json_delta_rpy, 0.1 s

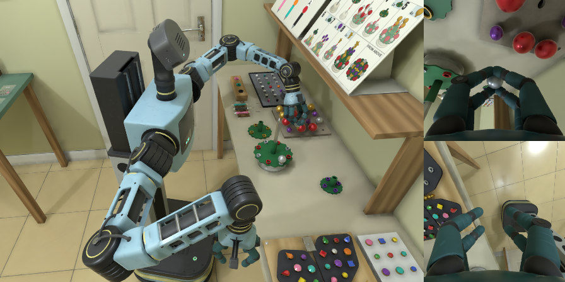R 335 -421 939, 0 0 -100, -100 -1 0, 36, tips 19 -26 131, 19 26 131, -19 26 131, -19 -26 131. L 532 235 880, 28 -40 -87, 85 53 2, 0, tips 20 3 128, 19 -7 129, -19 -4 128, -19 6 129. Base. Camera 340 -765 1601, -13 74 -65, 98 17 0

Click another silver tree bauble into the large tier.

{"left": {"position": {"x": -21.1, "y": -3.9, "z": -0.1}, "rotation": {"roll": 2.5, "pitch": 0.5, "yaw": -10.1}}}
